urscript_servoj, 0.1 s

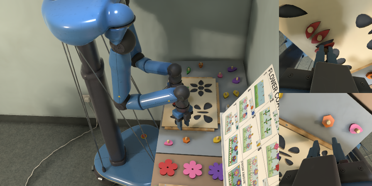R joints 20 -16 128 0 -112 42, 310 -301 72, 0 0 -100, -89 -46 0, 35. L joints -53 6 102 0 -108 80, 315 -94 54, 1 0 -100, 46 -89 0, 11. Torso joints 665. Base. Camera 133 -1282 1185, -1 76 -65, 99 -9 -13
servoj([0.3531, -0.2770, 2.2355, -0.0001, -1.9560, 0.7413]) # right
rq_move(161) # right
servoj([-0.9254, 0.1046, 1.7874, -0.0071, -1.8915, 1.3957]) # left
rq_move(227) # left
set_torso([0.665])
set_base([0.000, 0.000, 0.0000])

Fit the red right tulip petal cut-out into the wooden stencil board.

servoj([0.3548, -0.2768, 2.2350, 0.0007, -1.9557, 0.7399]) # right
servoj([-0.9247, 0.0999, 1.7700, -0.0058, -1.8665, 1.3963]) # left
rq_move(255) # left
set_base([0.000, 0.000, 0.0001])
